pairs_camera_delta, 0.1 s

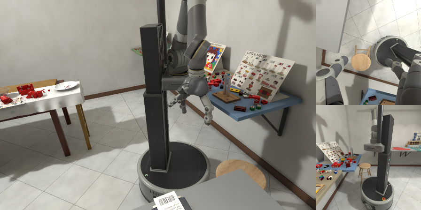R 160 39 867, 4 90 44, -63 -32 71, 108, tips 0 -71 176, 30 124 158, 0 60 178, -30 124 158. Base. Camera 1427, -7 -89 -45

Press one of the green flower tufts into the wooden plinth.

position x=+46 y=-8 z=+40 rotation rx=-0.6 ry=-14.1 rz=-7.0 grip=-18 thumb thumb_x=+0 thumb_y=+8 thumb_z=-1 index index_x=+0 index_y=+1 index_z=-1 middle middle_x=+0 middle_y=-12 middle_z=+0 ring ring_x=+0 ring_y=+1 ring_z=-1 | base forward=+0 left=+0 turn_left=+0.0
